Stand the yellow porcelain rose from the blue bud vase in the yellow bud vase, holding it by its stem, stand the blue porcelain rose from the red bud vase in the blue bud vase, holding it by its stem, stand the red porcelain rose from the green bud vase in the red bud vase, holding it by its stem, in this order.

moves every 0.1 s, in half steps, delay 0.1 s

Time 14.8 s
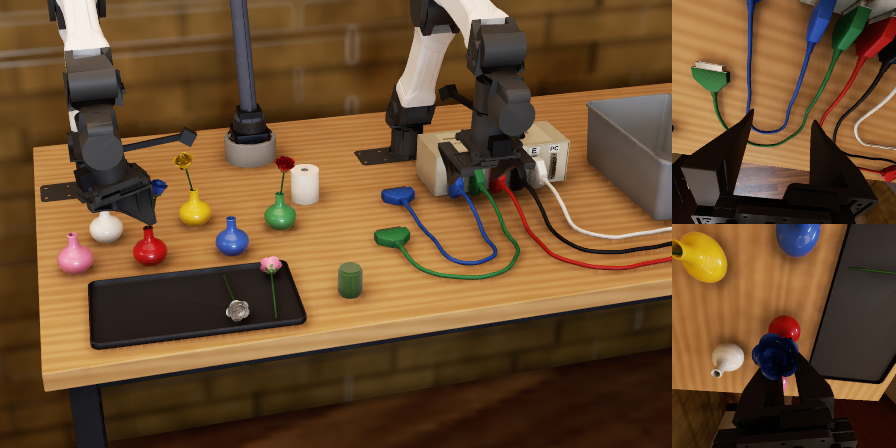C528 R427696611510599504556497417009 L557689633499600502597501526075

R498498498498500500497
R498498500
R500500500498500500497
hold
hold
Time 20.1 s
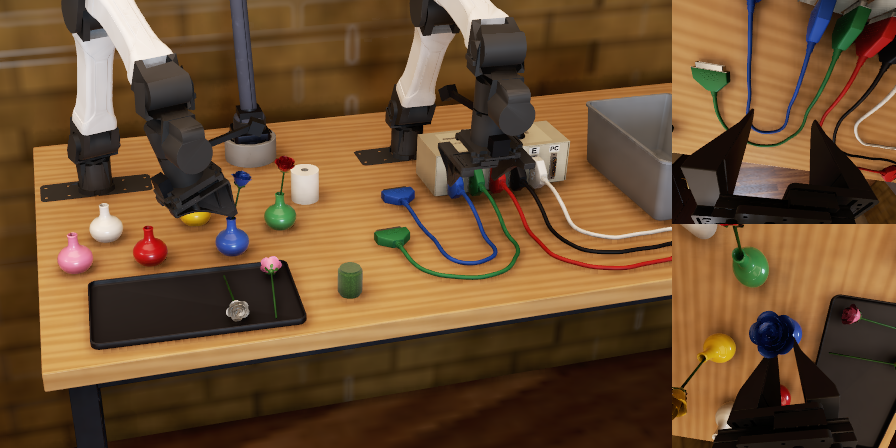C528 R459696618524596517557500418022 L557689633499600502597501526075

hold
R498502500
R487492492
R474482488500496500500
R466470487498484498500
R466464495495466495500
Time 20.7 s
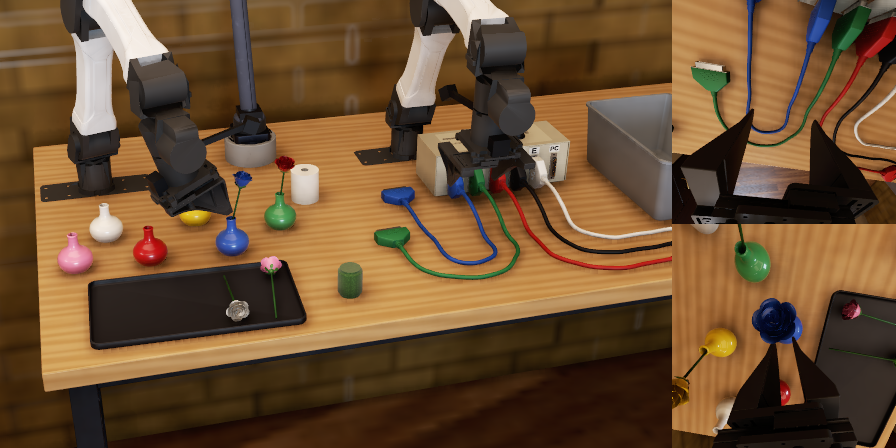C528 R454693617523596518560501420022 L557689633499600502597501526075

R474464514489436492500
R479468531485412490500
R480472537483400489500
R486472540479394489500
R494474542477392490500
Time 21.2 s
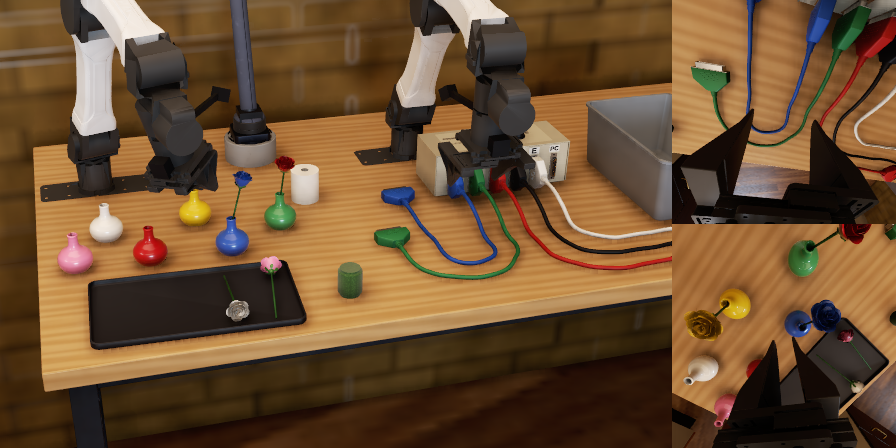C528 R449685624518596521596487477022 L557689633499600502597501526075

R500478542477392492500
R508484542476392496500
R514488539478392501500
R523492536477392503500
R527498534479392505500
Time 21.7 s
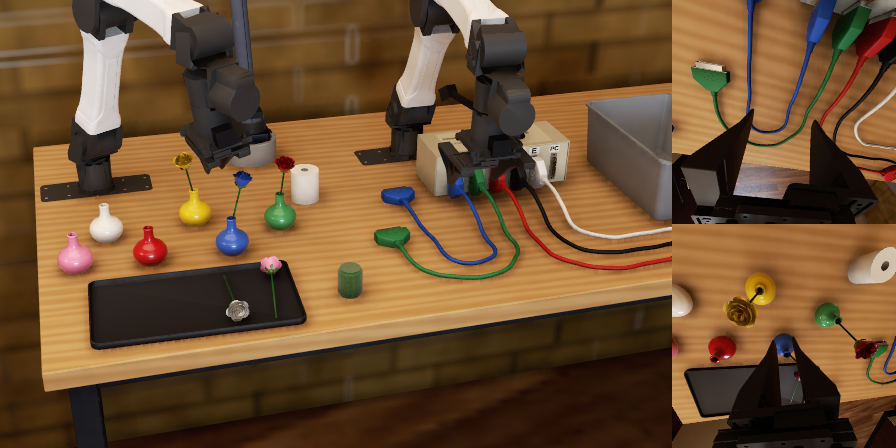C528 R452682633504599513577489563022 L557689633499600502597501526075

R532502531481392507500
R536504530482392509500
R542504531484392512500
R544502531486392514500
R550502530486392514500
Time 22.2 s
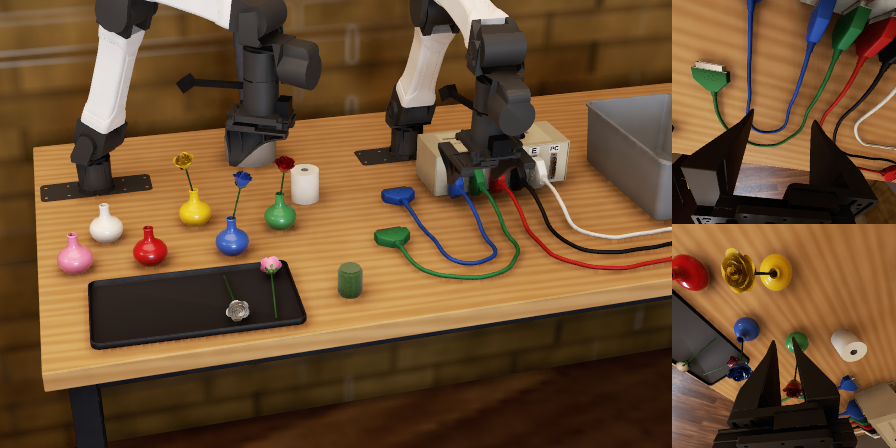C528 R461683640493600496499504600022 L557689633499600502597501526075

R554502529486392514500
R557500527488392514500
R557498523489392517500
R556498517496396516500
R553500508502404514500
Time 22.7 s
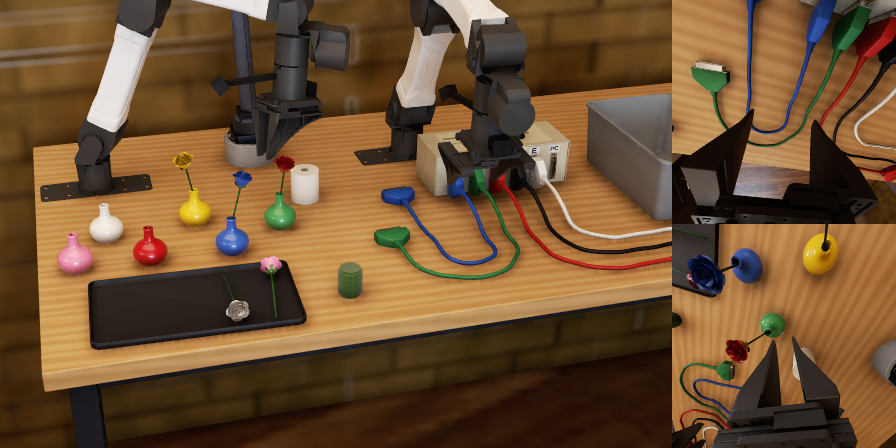C528 R473683646492598480421506561022 L557689633499600502597501526075

R546500501506420511500
R539500496509434509500
R529502496507452507500
R521502497506468503500
R510502498504484503500
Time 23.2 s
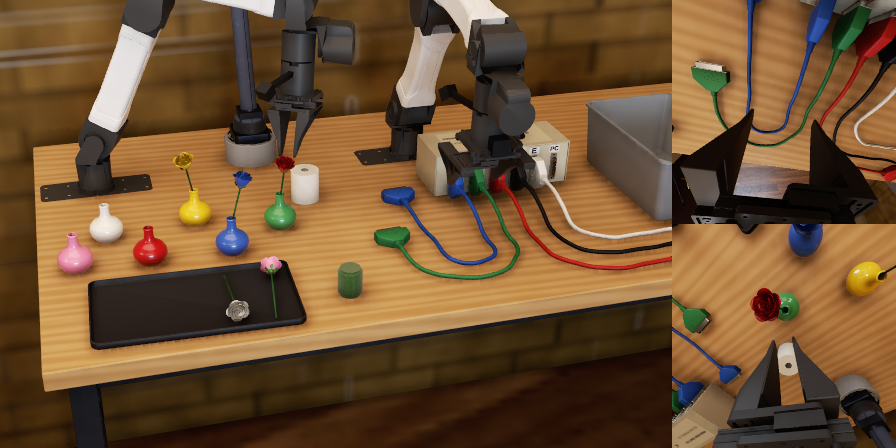C528 R481683646495598482401498516022 L557689633499600502597501526075

hold
hold
hold
R493518493501500508500
R486534486500500516500
R481546479501500520500
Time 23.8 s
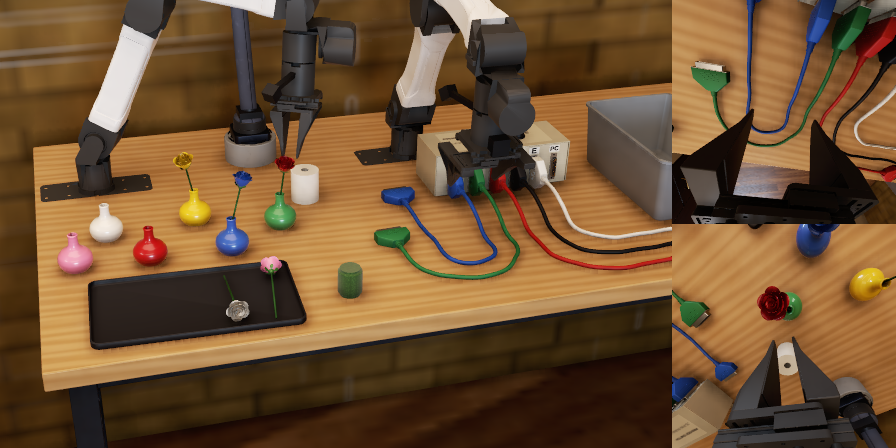C528 R481684645492598482401494514022 L557689633499600502597501526075

R482548475501500520500
R486542474501500518500
R488536476500500514500
R491526478
R495516479
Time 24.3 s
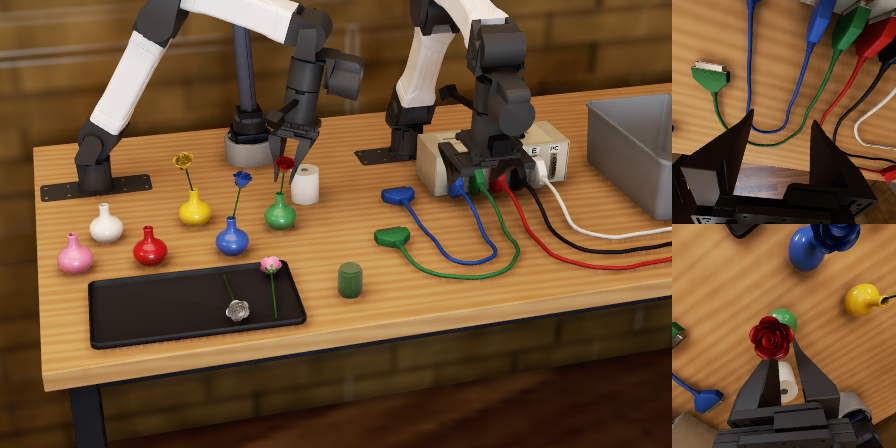C528 R478694639479596483403482514022 L557689633499600502597501526075

hold
hold
R500506498
hold
R499506494500500500500
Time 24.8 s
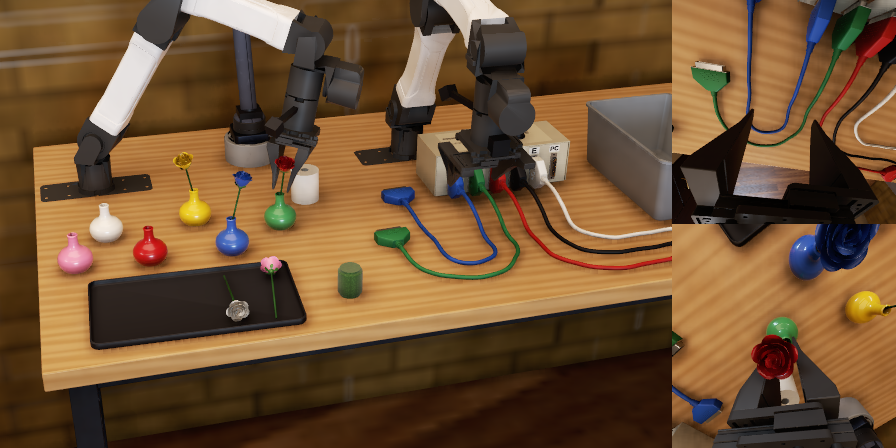C528 R478695638479596483403481514022 L557689633499600502597501526075

R501504496
hold
hold
R498500500502500500493
R498498502
hold
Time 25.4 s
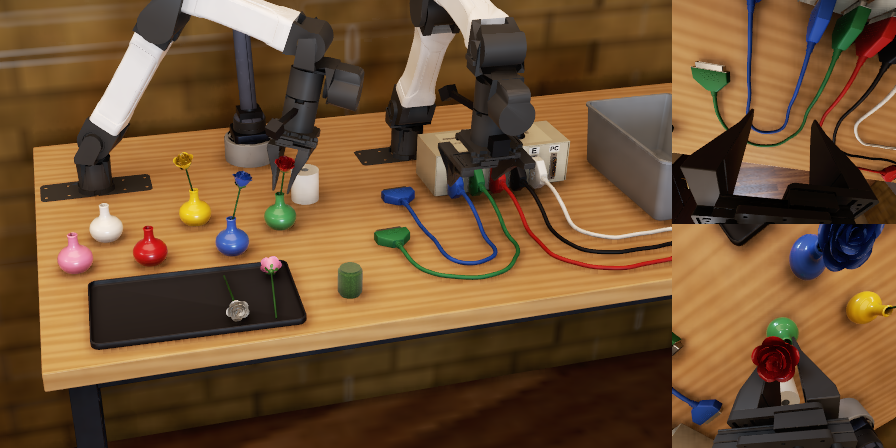C528 R478695638479596484403481514015 L557689633499600502597501526075

R498498500502500500495
hold
R500498500500498500497
hold
R498498498500500500497
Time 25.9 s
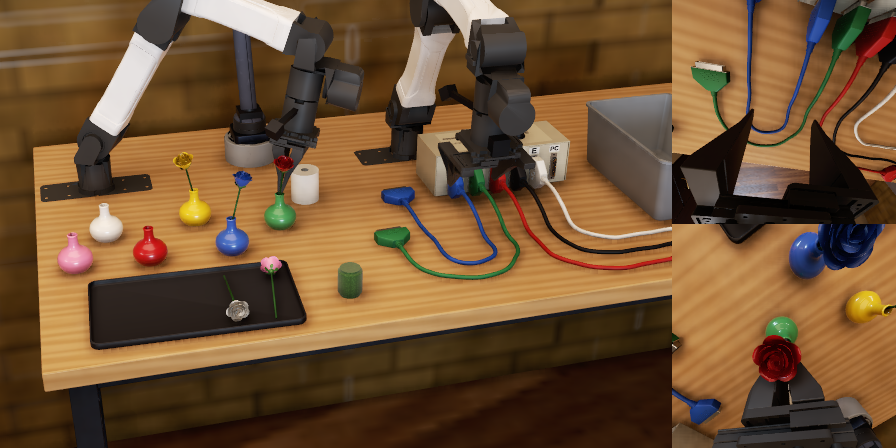C528 R478695638479596484403481513003 L557689633499600502597501526075

hold
hold
R502486500495498495500
R504472501487498490500
R502460502476498484504
R499452506467496481500
